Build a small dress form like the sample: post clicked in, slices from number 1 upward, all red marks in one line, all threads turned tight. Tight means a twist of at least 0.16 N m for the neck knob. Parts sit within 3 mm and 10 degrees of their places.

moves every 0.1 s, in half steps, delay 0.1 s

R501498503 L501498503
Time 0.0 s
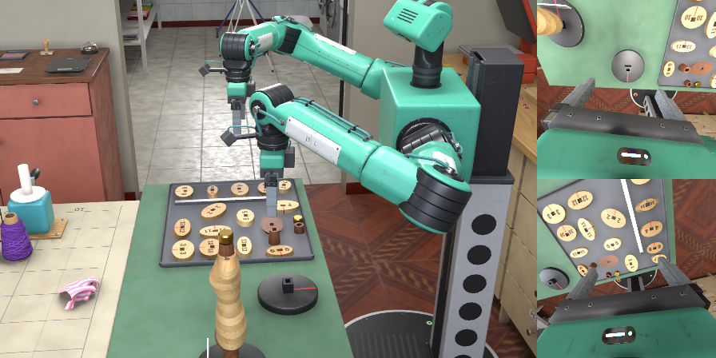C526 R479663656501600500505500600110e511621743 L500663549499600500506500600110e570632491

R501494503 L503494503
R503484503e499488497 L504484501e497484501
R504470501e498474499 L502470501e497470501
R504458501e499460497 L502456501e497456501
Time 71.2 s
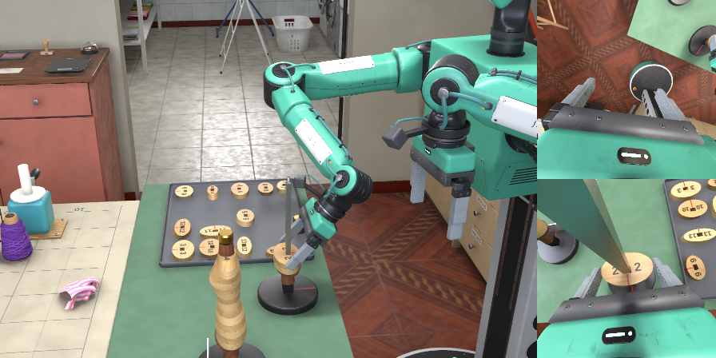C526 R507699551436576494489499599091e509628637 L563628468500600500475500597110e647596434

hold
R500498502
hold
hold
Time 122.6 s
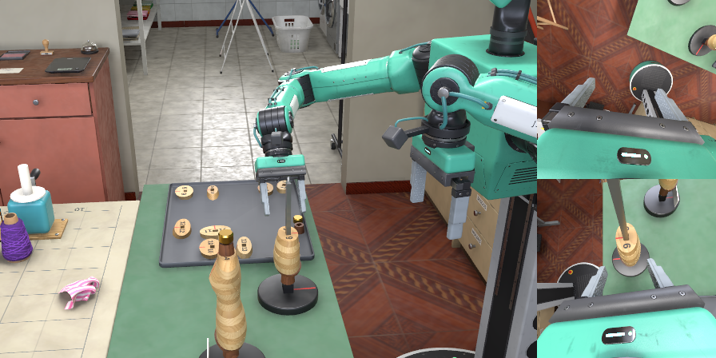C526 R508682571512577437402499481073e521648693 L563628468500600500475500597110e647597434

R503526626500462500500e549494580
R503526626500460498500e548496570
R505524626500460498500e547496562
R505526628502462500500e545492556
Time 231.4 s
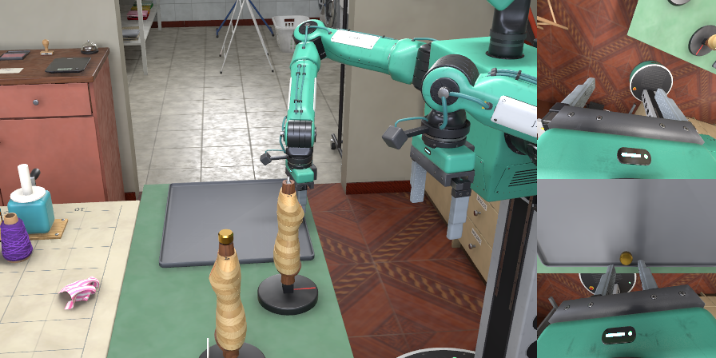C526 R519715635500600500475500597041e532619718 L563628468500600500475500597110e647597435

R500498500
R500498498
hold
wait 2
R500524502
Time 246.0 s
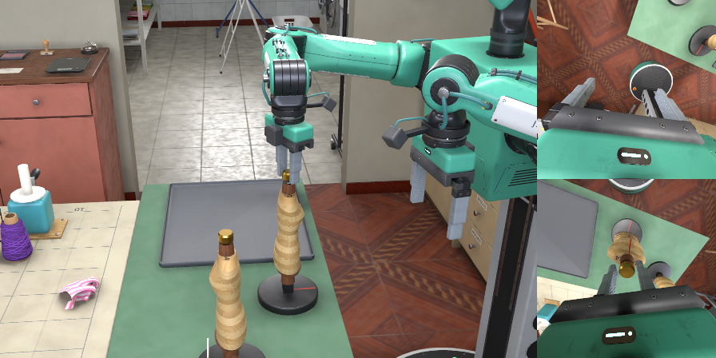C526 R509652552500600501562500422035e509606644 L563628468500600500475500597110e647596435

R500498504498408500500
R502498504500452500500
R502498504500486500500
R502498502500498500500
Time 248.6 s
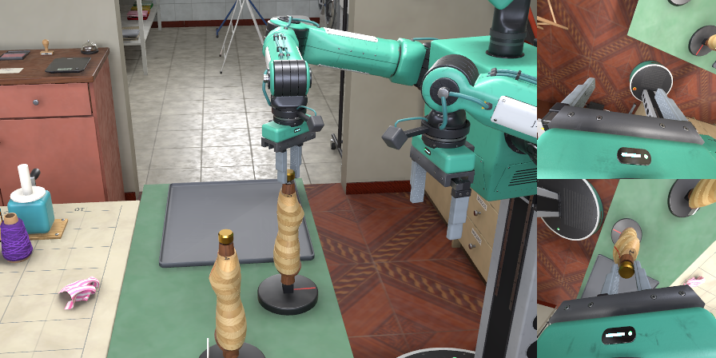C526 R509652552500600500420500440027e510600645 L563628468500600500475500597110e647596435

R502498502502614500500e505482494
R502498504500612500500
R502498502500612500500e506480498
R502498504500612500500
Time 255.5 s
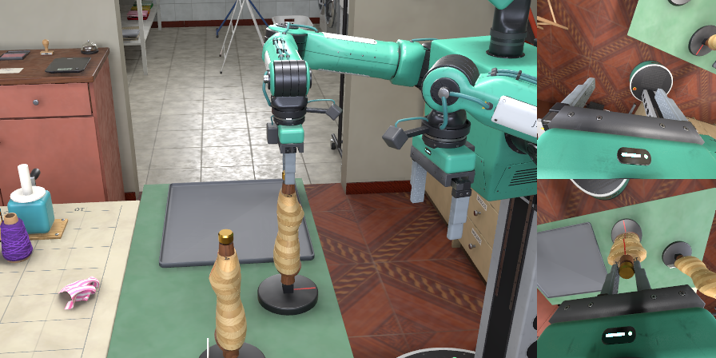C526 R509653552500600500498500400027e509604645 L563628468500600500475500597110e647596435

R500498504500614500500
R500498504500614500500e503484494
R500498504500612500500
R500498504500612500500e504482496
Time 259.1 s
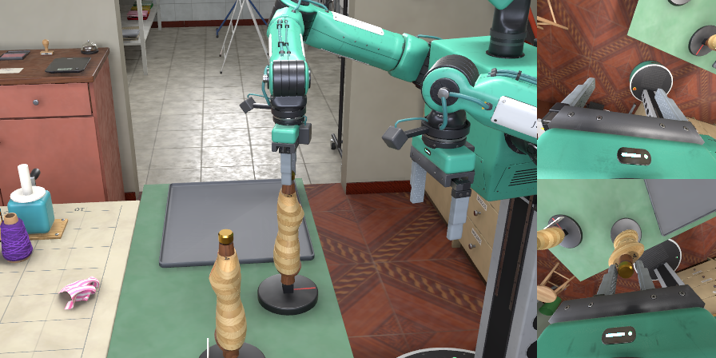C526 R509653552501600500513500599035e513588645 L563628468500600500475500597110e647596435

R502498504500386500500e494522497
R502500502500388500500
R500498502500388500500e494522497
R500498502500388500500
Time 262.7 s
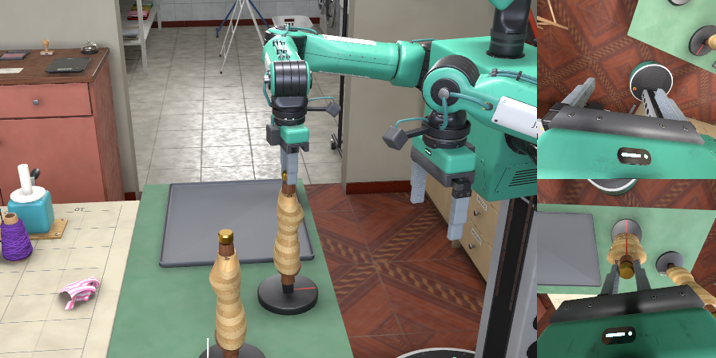C526 R509653552500600500519500402027e509605645 L563628468500600500475500597110e647596435

R498498504502614500500
R501498506502614502500
R501498506500612502500e504482496
R501498506500612500500
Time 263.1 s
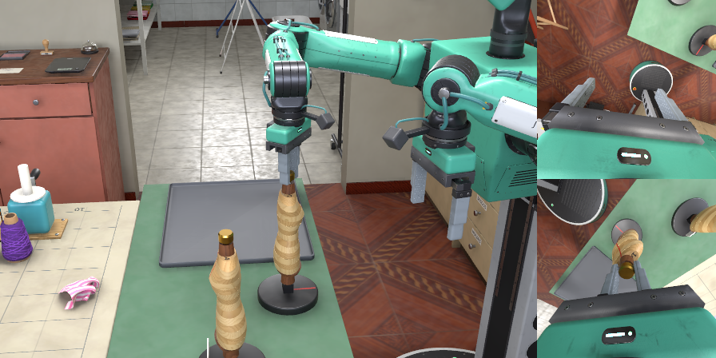C526 R509653551500600501441501419027e510602645 L563628468500600500475500597110e647597435

R501498506500614500500
R501498506500614500500e504484496
R501498506500612500500
R502498504502612500500e506480496
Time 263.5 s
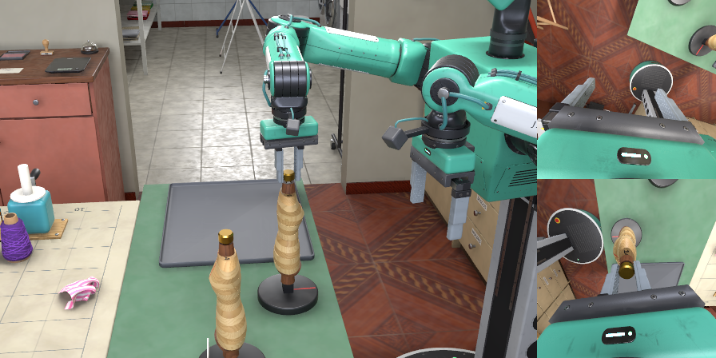C526 R509653552500600500401500487027e510599645 L563628468500600500475500597110e647596435

R502498504502612500500
R502498506500614500500e506478496
R502498506500614500500
R502498506500614500500e506480498
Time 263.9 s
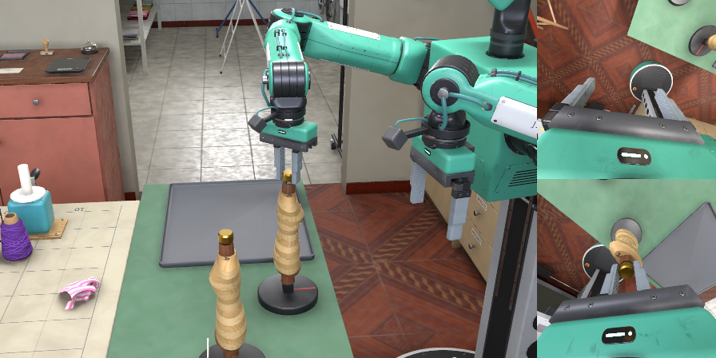C526 R509653551501600501422500563027e511595645 L563628468500600500475500597110e647596435

R504498506500612500500
R504498504500612500500e508478495
R504498504500614500500
R504498504500612500500e509474493
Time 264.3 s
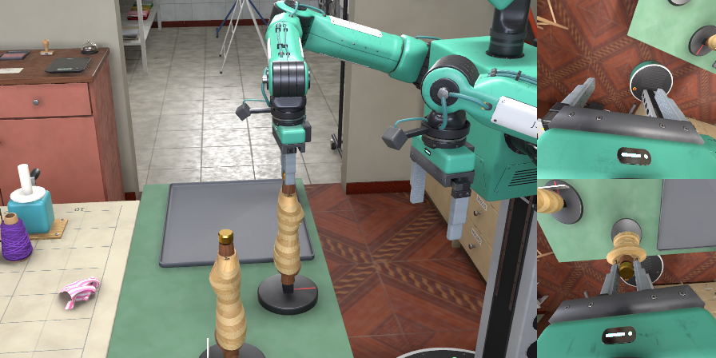C526 R508653552501600500493500600027e513590645 L563628468500600500475500597110e647596435

R504498504500612500500
R504498504500612500500e511472491
R504498504500614500500
R504498504500606500500e513472491
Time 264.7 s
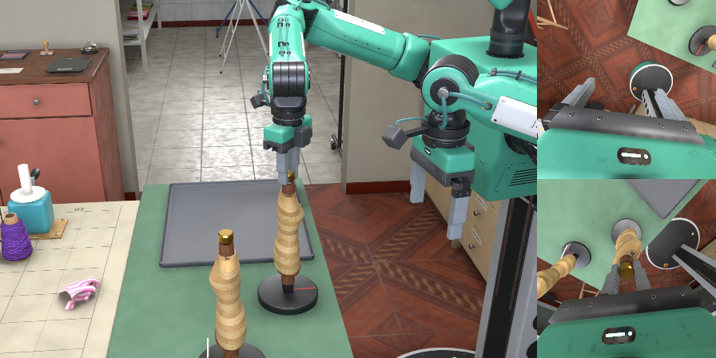C526 R509653552501600500567500574027e515584645 L563628468500600500475500597110e647596435

R502498504500566500500
R502498502500526500500
hold
hold
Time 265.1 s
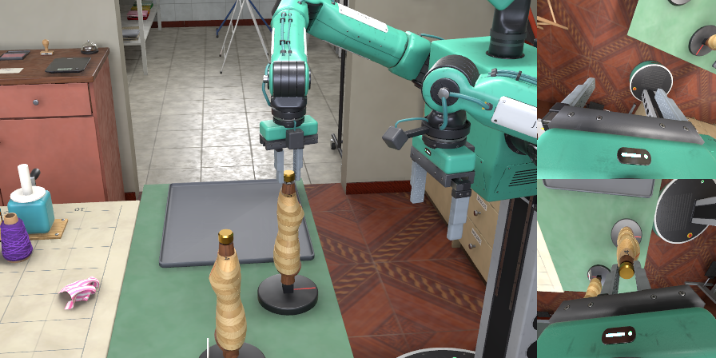C526 R509653552500600500595500532027e517580644 L563628468500600500475500597110e647597435

hold
hold
R504498502
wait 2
R504498502500500500508
hold
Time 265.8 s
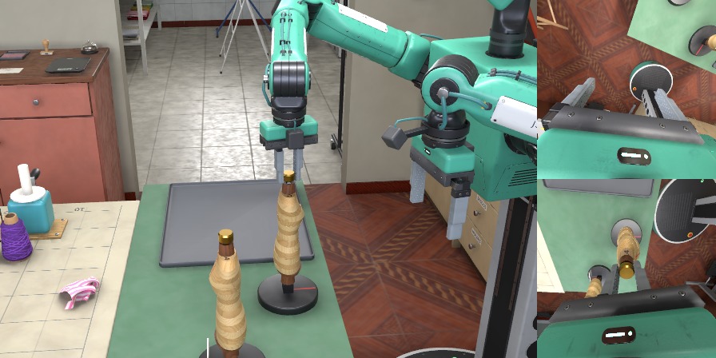C526 R509653552500600500595500532027e517580644 L563628468500600500475500597110e647597435

hold
hold
R500498504500476498500
R500498504500432498500e490520501
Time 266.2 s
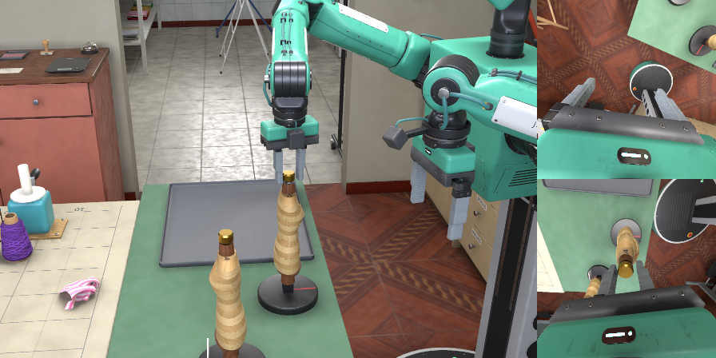C526 R509653552500600500594500533035e517580643 L563628468500600500475500597110e647597435

R500498504498400500500
R500498504498390500500
R502500504500390500500e490530499
R502498502500390500500
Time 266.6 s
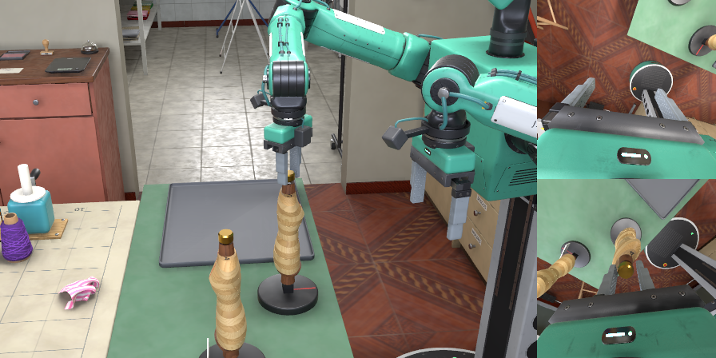C526 R509653552501600500551499586035e514586645 L563628468500600500475500597110e647596435

R502498502500388500500
R500498502500388500500e490528501
R500500504500390500500
R502498504500388500500e494520497
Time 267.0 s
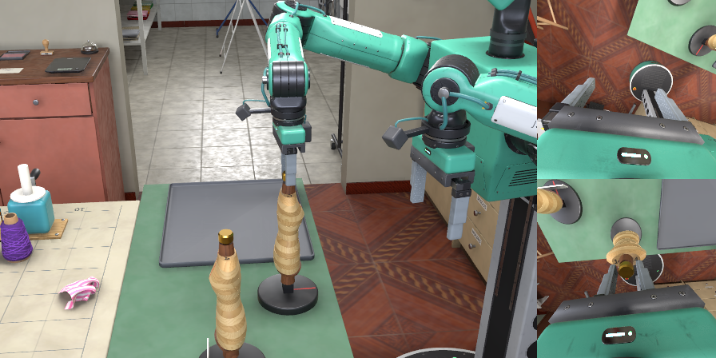C526 R509653552501600501474500597035e512591645 L563628468500600500475500597110e647597435

R502500504500388500500
R502498502498388500500
R502498502500388500500e496520496
R500498502500388500500
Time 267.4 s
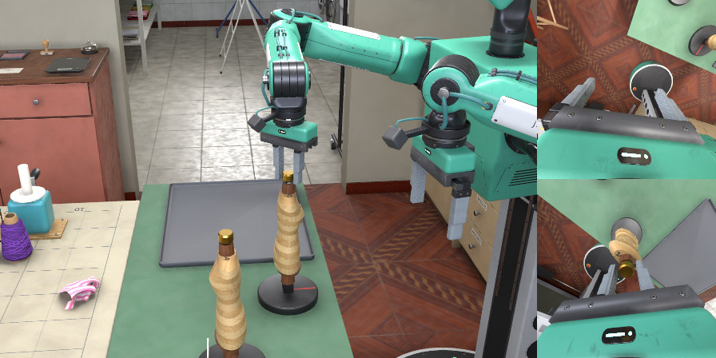C526 R509653552501600501412501548035e511596645 L563628468500600500475500597110e647596435

R502498504500388500500
R502500504500390500500e496518498
R502498504498390500500
R502498502500388500500
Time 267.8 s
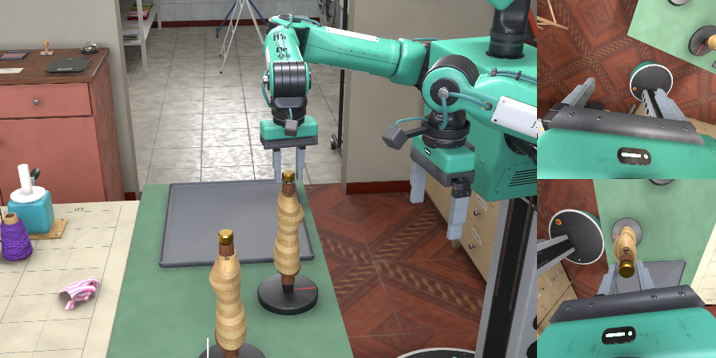C526 R509653552500600501404501471035e510599645 L563628468500600500475500597110e647597435

R502498502500388500500e496518498
R500498502500388500500
R500498504498390500500e498512498
R502500504498390500500
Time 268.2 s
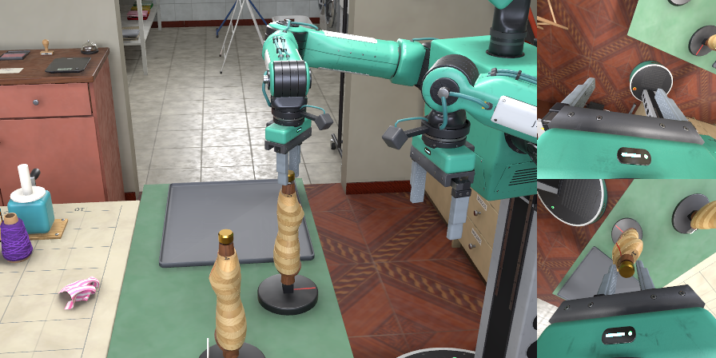C526 R509653552500600501455501411035e509603645 L563628468500600500475500597110e647596435

R502498504498388500500
R502498502500388500500e498514498
R500498502500388500500
R502498502500388500500e499508494
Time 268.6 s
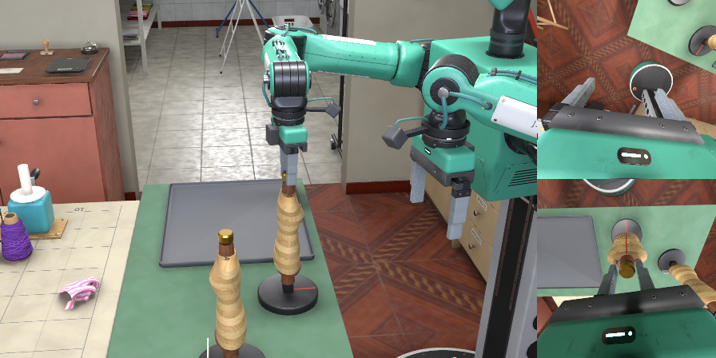C526 R509653552500600500533500406035e509606645 L563628468500600500475500597110e647597435

R502500502498390500500
R502498502498390500500
R502498504500412500500e498510500
R502498504500456500500
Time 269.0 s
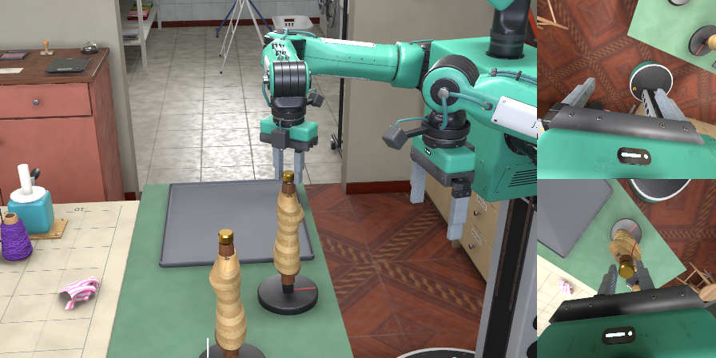C526 R509653552501600500590499457035e509609645 L563628468500600500475500597110e647597435

hold
hold
R500498504500500500474
hold
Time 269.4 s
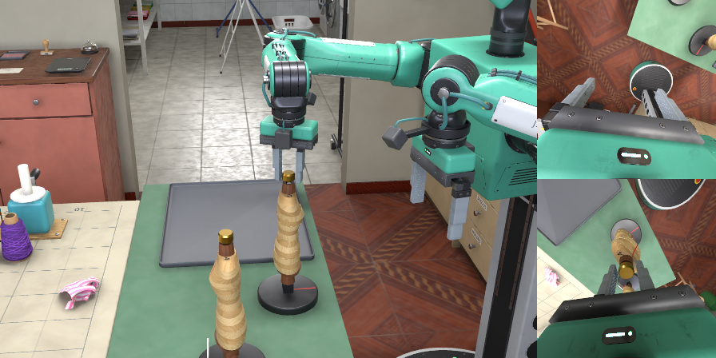C526 R509653552501600500594499467035e508609645 L563628468500600500475500597110e647596434

hold
R502498502
hold
hold
hold
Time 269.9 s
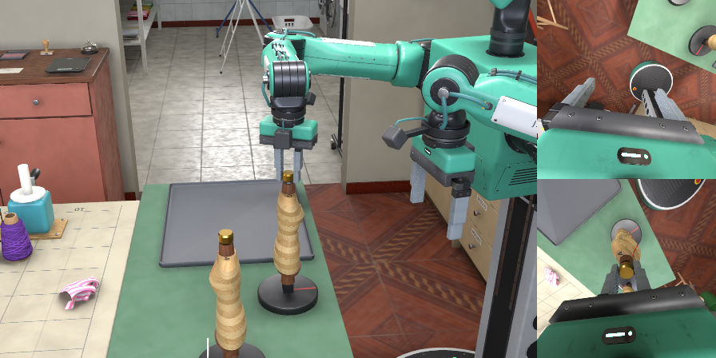C526 R509653552501600500594499467026e508608645 L563628468500600500475500597110e647596434

hold
R502498504500524502500
R502498504500568502500
R500498504500600500500e502490500
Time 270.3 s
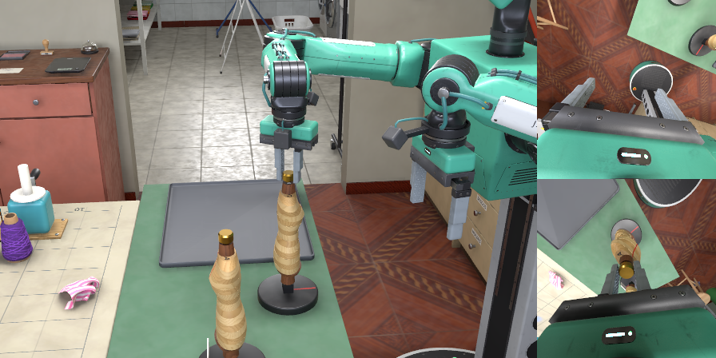C526 R509653552500600500590500456026e508608645 L563628468500600500475500597110e647596434

R500498504500610500500
R500498504500612502500
R500498504500614502500e502488498
R500498504500614500500
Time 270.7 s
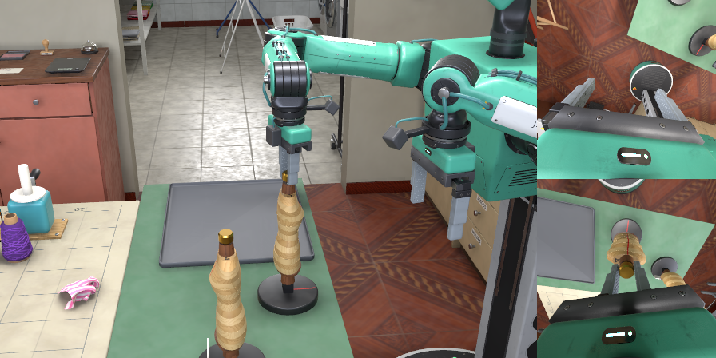C526 R509653552500600500532500405026e509607645 L563628468500600500475500597110e647597435

R500498504500614500500e504480496
R500498504502614500500
R500498504502612500500
R500498504500612500500e503484494
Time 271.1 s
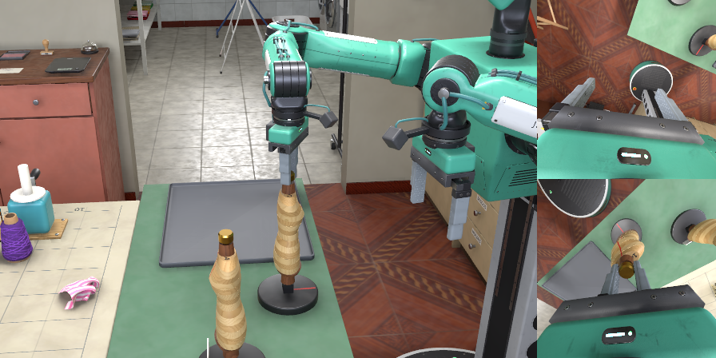C526 R509653551500600500452500412026e509603645 L563628468500600500475500597110e647596435

R502498504500614500500
R502498506502614500500
R502498506502614500500e504486496
R502498504500612500500
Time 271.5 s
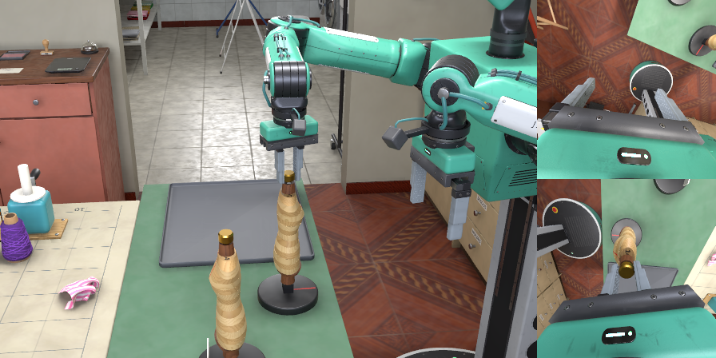C526 R509653552500600501403500474026e510600645 L563628468500600500475500597110e647596435

R502498504500612500500e504484498
R502498506500612500500
R502498504500614500500e506480496
R502498504500614500500
